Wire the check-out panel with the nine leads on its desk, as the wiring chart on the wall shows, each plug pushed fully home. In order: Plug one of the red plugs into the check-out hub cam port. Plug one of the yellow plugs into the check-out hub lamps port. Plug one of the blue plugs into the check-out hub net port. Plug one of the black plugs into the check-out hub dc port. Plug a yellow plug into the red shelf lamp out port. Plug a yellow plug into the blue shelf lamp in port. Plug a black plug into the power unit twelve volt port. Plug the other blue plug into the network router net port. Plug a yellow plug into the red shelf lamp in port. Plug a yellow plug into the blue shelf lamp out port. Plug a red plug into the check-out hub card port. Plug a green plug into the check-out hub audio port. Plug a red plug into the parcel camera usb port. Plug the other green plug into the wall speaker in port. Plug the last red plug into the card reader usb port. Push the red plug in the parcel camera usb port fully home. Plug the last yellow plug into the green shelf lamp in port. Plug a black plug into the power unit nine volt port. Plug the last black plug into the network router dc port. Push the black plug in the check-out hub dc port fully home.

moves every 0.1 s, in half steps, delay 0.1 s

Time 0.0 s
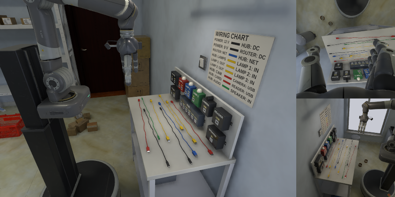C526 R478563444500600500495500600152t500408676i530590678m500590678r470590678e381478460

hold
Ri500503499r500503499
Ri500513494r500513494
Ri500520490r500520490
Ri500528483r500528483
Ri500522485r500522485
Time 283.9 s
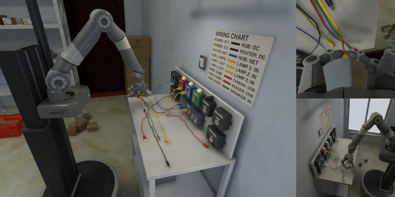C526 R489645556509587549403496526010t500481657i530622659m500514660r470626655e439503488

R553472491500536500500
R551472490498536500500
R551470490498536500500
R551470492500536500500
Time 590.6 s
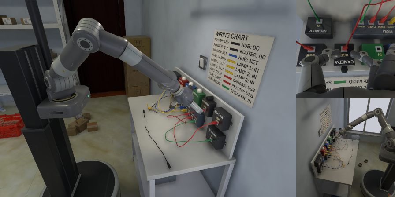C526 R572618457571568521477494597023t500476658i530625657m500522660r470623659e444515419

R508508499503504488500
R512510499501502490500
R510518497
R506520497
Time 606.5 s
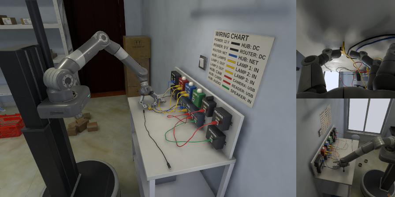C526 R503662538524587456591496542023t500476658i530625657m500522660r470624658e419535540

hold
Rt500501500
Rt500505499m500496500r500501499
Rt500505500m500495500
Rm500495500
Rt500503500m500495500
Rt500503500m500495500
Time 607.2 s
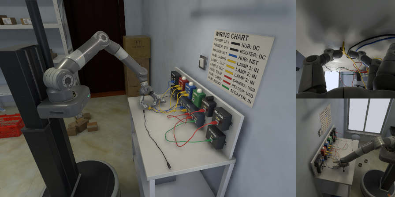C526 R504662538524587456591495542015t500480658i530625657m500518660r470623659e419535540

Rt500503500m500495500
Rt500504500m500495500
Rt500504500m500495500
Rt500505499m500495500
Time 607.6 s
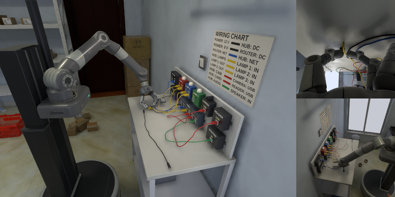C526 R504662538524587456591495542006t500483658i530625657m500512660r470623659e419535540

Rt500505499m500495500
Rt500505499m500495500
Rm500495500
Rt500501499m500498499
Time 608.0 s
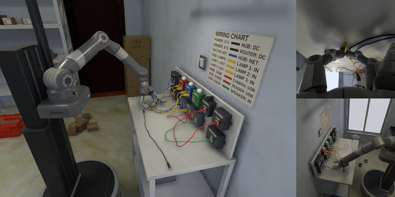C526 R504662538524587456591495542000t500487659i530625657m500508661r470623659e419535540

Rt500506496i500498502m500491494r500500499
Rt500509495i500493506m500487492r500495504
Ri500491507r500492507
Rt500508495i500492507r500493506
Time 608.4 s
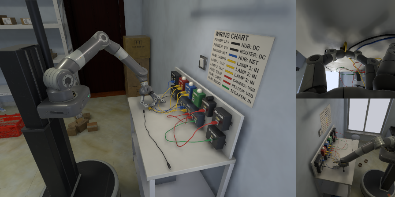C526 R504662538524587456591495542000t500487659i530623659m500507661r470619662e419535540

R504500502500504500500i500492506r500494504
R511500505500506500500i500492506
R515500506500510500500i500492505r500497502
R519502506500512500500t500509494i500492505m500485491
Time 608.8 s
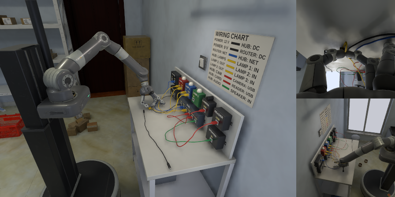C526 R505662539523587456592495540000t500487659i530613667m500507661r470607671e420537541

R523506507498510500500t500511493i500493505m500483489
R528510511498508502500t500512492i500492505m500481487
R525512509t500514491i500494503m500479485
R521514506t500515490i500498501m500477483
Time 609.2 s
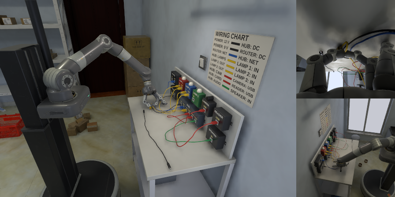C526 R510662541521587455594494532000t500488659i530608670m500507660r470605672e424541541

R512514501i500495503m500476483
Rt500516489i500493504
R500512498i500493504
hold
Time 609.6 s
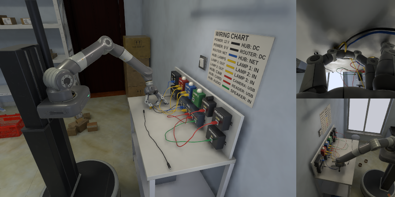C526 R513662542522587455594493532000t500488659i530608670m500507660r470605672e426543540

Ri500493504
R496510497
R487502494
R479492491
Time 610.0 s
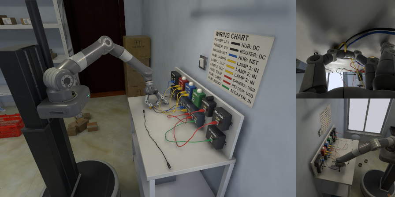C526 R513662542522587456594492532000t500488659i530608670m500507660r470605672e426543540

R470476486
R466462484i500493504
R470452482t500514490i500495502m500477484r500502498
R477446477t500515490
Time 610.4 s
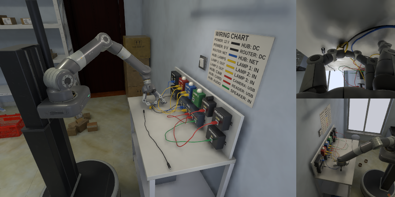C526 R507658540520587454595495532000t500488659i530601674m500507661r470605672e422536540

R484446470t500516489i500497501m500476482
R489448461498498500500i500497501
R494458450i500497501
R497472442500496500500t500514490m500478484
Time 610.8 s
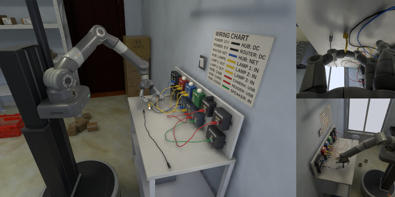C526 R503646533521587454594495533000t500488659i530597675m500507661r470602674e417525535

R504488435500494502500t500511492i500497501m500482488r500505497
R506500431498492502500t500508495i500496502m500487492
R508514433498490500500i500498501m500486492e505488489
R506522435500490500500m500487492r500504497e507494491
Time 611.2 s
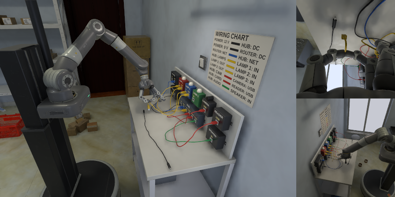C526 R503643519522587455593496537000t500488659i530593677m500507661r470603674e417517530

R506526437500490500500t500509494i500502499m500486491
R508526437500490498500t500510493m500484489r500504497
R507528439500490500500t500509494i500501500m500486491r500505497
R505530443500490500500t500510493i500501500m500484489
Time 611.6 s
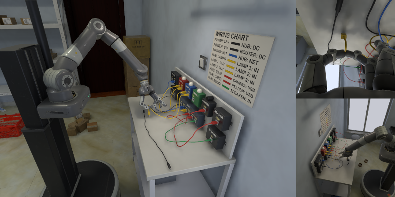C526 R505648505526587457589496545000t500488659i530593677m500507661r470602674e420516528

R507530443500490500500t500512492m500482488
R505530443500490500500t500513491m500479486r500503498
R506528447500490500500t500515490m500477484
R504526453500492498500t500514491m500478485
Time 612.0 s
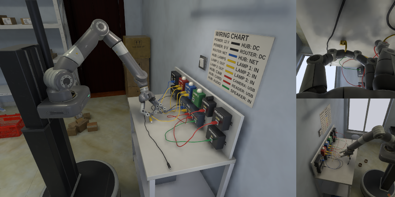C526 R506655492529587459586496552000t500488659i530594677m500507661r470607671e425518525

R503522457500494498500t500511493i500497501m500484489r500500499
R503518461500496500500t500508495m500488493
R504514469i500499500
R503512477500498500500t500509494i500499501m500486491r500505497
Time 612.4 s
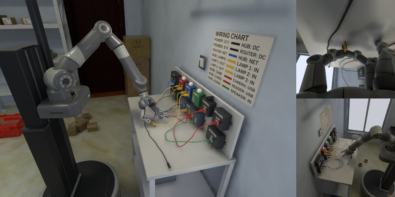C526 R507660483531586460583496556000t500488659i530595676m500507661r470603674e430520524

R500510484t500511493i500497501m500484489
R499508490t500512492i500496502m500482488
R501506494t500514491m500479486
Rt500515490m500477484
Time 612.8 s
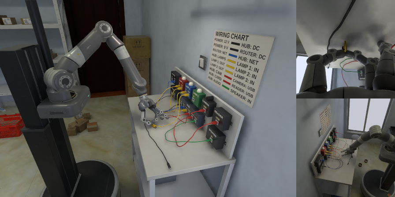C526 R508661480533587462582494557000t500488659i530600673m500507661r470606671e431520522

Rt500516489m500476482
hold
Ri500495503r500501499
R498506498t500510492i500502499m500484488r500505496
R498508498t500498497i500510494m500501496r500510493
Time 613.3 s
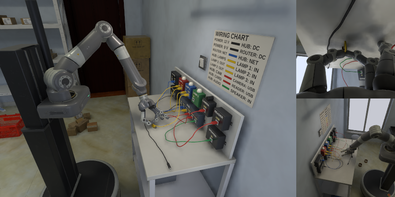C526 R508661480533587462582494557000t500488659i530601673m500506661r470606671e431520522

Rt500489499i500521486m500514499r500518486
Rt500488500i500519486m500516500r500517486
R500502502498500502500t500489501i500515488m500515501r500511491
Rt500495500i500507494m500506500r500508493
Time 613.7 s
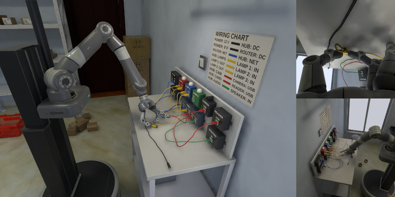C526 R508662479532586461582495557017t500479658i530620660m500519660r470619662e432521523

Rt500499500i500503498m500501500r500505496
hold
hold
hold
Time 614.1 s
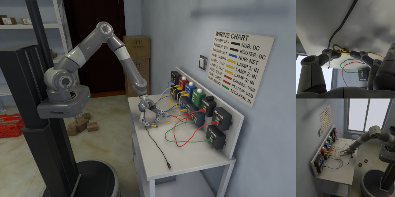C526 R508662479532587461582495557023t500476658i530626656m500522660r470624657e432521523

hold
R500496500500494500500
R502492498500490500500
R502488496500486500500
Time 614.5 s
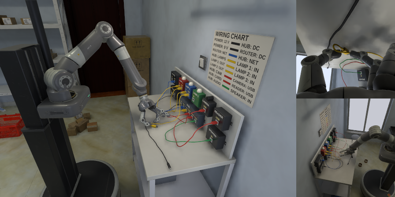C526 R508662479533587462580496559023t500476658i530625657m500522660r470624657e432521523

R502486498500484500500
R502488498500482500500
R502490498500482500500
R500490496500482500500
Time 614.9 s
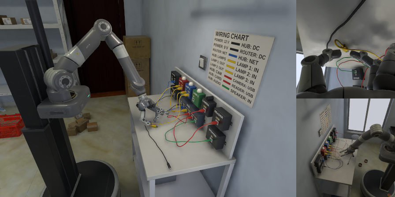C526 R508659479537587467572496569023t500476658i530625657m500522660r470625657e430518521

R500490498500482500500
R500492500500482500500
R498494498500482500500
R498494498500482500500
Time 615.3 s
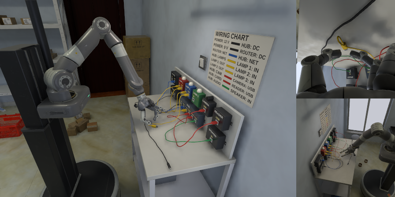C526 R508657479541587472562496578023t500476658i530625657m500522660r470625657e429515519

R498494500500480500500
R498494500500480500500
R498494498500482500500
R498494498500482500500
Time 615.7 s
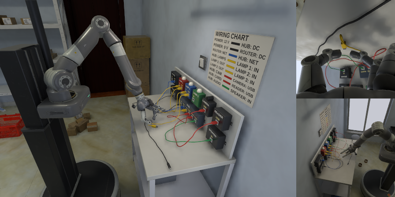C526 R508656479545587478549496587023t500476658i530625657m500522660r470625657e429513517

R498494498502482500500
R498494498502482500500
R500494500500480500500
R498494500500482500500
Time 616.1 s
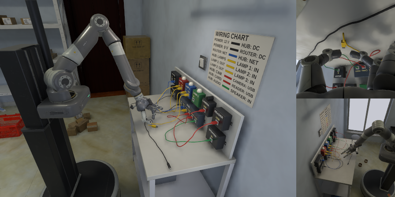C526 R507654479548587485536496593023t500476658i530625657m500522660r470625657e429511515

R498494498500484500500
R500494498500486500500
R500496500500490500500
R500498500500494500500
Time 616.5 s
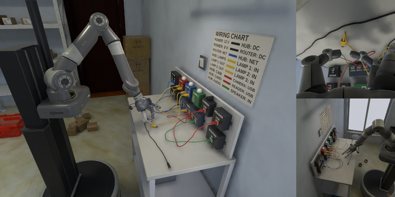C526 R507653479549587491526496596023t500476658i530625657m500522660r470625657e429509513

R500500500500496500500
hold
hold
R498510498500506500500t500497500m500503500
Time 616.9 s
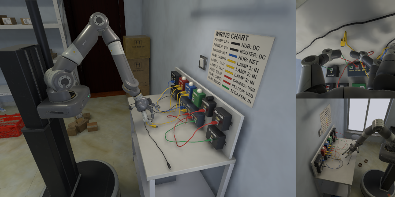C526 R507653479549587492523496597023t500476658i530625657m500522660r470625657e429509512

R498520498500510500500
R500530500500514500500m500502500
R500538500500516500500
R500536500500512498500
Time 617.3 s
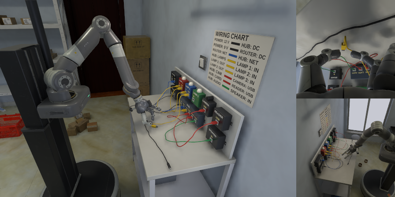C526 R507658479548587488531496595027t500474658i530625657m500524660r470625657e431513516

R498532498
R498524498500502500500
R500518500
R500514500i500502498
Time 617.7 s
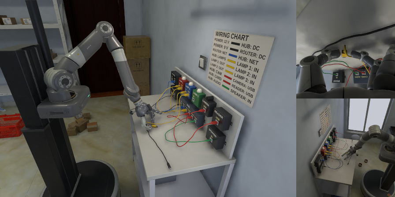C526 R507665478548586486535495594028t500473658i530626656m500524660r470625657e433520521

hold
R500510502i500501499
hold
Rt500499502
Ri500499501
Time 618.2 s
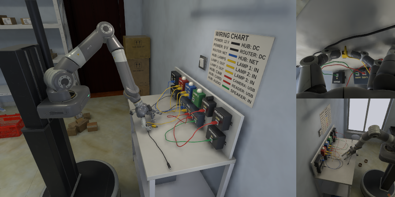C526 R507665478548587487535495594027t500474656i530628654m500524660r470625657e434521521

Rt500502502i500496503m500496500
Rt500504501m500495500
Ri500497503
Rm500495500
Rt500503501m500495500
